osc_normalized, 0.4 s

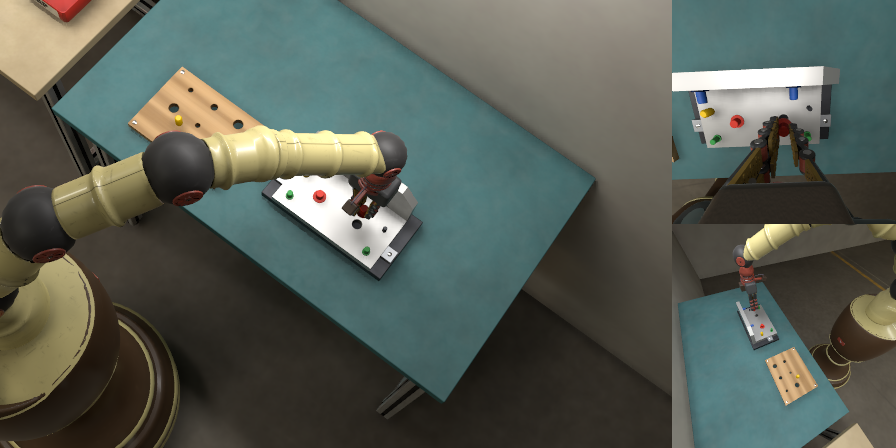R 655 -387 128, 0 0 -100, 4 -100 0, 16. Base. Camera 24 -599 1783, 32 13 -94, 62 -78 10

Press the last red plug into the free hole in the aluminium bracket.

[-0.041, 0.005, -0.246, 0.000, 0.000, 0.000, 1.00, 0.000, 0.000, 0.000]
